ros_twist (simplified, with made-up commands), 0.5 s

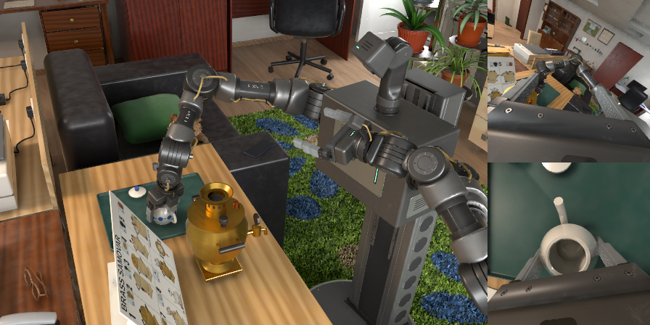R 582 -386 34, 6 -31 -95, -98 -21 0, 91. L 362 60 503, 25 -97 -7, -93 -26 28, 110. Base. Camera 1052 829 1094, -45 -70 -56, -84 54 1

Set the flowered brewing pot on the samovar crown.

right_twist: {linear: {x: 0.000, y: 0.007, z: 0.076}, angular: {x: 0.00, y: 0.00, z: 0.15}}
right_gripper: {position: 0.078}
left_twist: {linear: {x: 0.000, y: 0.000, z: 0.000}, angular: {x: 0.00, y: 0.00, z: 0.00}}
left_gripper: {position: 0.110}
cmd_vel: {linear: {x: 0.000, y: 0.000}, angular: {z: 0.000}}
